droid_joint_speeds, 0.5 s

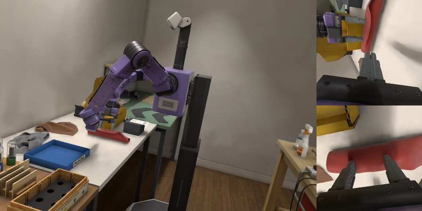R joints 89 -4 72 86 -70 -70 16, 382 166 59, -1 21 -98, -100 -6 0, 65. L joints 156 54 -32 113 44 -63 -46, 370 334 117, 22 -82 -52, -3 53 -85, 2. Torso joints 766. Base. Camera -161 1491 554, 19 -96 -22, -96 -23 17

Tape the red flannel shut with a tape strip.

[0.00, 0.00, 0.01, 0.00, 0.00, -0.02, 0.00, 0.31, 0.00, 0.01, 0.02, 0.02, 0.01, 0.01, -0.01, 0.97, -0.005, 0.000, 0.000, 0.000]
